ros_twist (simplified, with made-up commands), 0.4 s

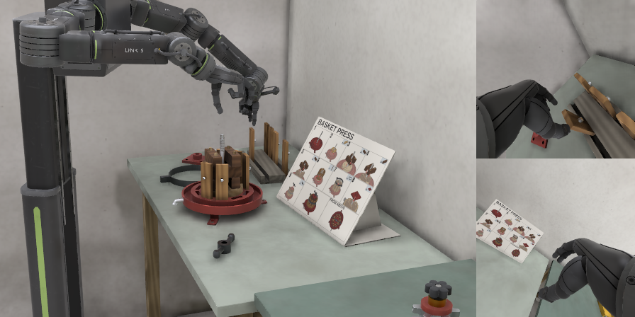R 492 -329 450, 20 19 -96, 89 38 26, 59, tips 12 4 105, 20 75 105, 6 75 106, -9 34 55, -18 33 50. L 460 573 172, 0 0 -100, 33 -94 1, 27, tips 13 -12 105, 12 -66 105, 6 -36 62, -8 -34 56, -18 -33 50. Base. Camera 674 -1974 847, -10 95 -31, 99 11 1

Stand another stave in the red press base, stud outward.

right_twist: {linear: {x: 0.000, y: 0.000, z: 0.000}, angular: {x: 0.00, y: 0.00, z: 0.00}}
right_gripper: {position: 0.059}
right_thumb: {thumb_x: 0.000, thumb_y: 0.000, thumb_z: 0.000}
right_index: {index_x: 0.000, index_y: 0.000, index_z: 0.000}
right_middle: {middle_x: 0.000, middle_y: 0.000, middle_z: 0.000}
right_ring: {ring_x: 0.000, ring_y: 0.000, ring_z: 0.000}
right_little: {little_x: 0.000, little_y: 0.000, little_z: 0.000}
left_twist: {linear: {x: 0.001, y: -0.005, z: -0.011}, angular: {x: 0.00, y: 0.00, z: 0.00}}
left_gripper: {position: 0.030}
left_thumb: {thumb_x: -0.003, thumb_y: 0.008, thumb_z: 0.000}
left_index: {index_x: 0.000, index_y: -0.008, index_z: 0.000}
left_middle: {middle_x: 0.000, middle_y: 0.000, middle_z: 0.000}
left_ring: {ring_x: 0.000, ring_y: 0.000, ring_z: 0.000}
left_little: {little_x: 0.000, little_y: 0.000, little_z: 0.000}
cmd_vel: {linear: {x: 0.000, y: 0.000}, angular: {z: 0.000}}
